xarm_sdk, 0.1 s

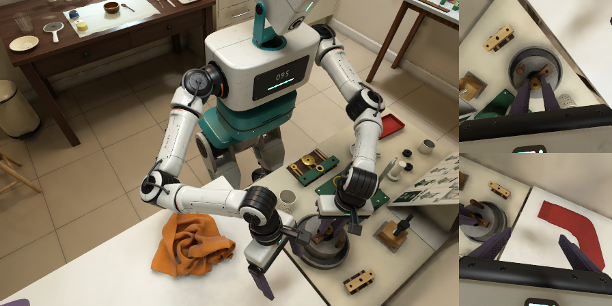R 567 -287 178, 36 14 -92, 32 -95 -2, 118. L 531 -76 111, 0 0 -100, -52 -85 0, 25. Base. Camera 665 -513 923, -51 33 -79, 53 85 1
right.set_servo_cartesian([567.1, -287.0, 178.3, -178.8, -22.6, 18.1])
right.set_gripper_position(784)
left.set_servo_cartesian([531.4, -76.0, 110.5, -179.9, 0.1, -31.4])
left.set_gripper_position(166)
base.move(0.0, 0.0, 0.0)

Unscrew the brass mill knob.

right.set_servo_cartesian([567.0, -286.8, 178.5, -178.8, -22.6, 18.1])
left.set_servo_cartesian([531.2, -76.0, 111.4, -180.1, -0.4, -4.4])
left.set_gripper_position(0)
base.move(-0.1, 0.0, 0.0)
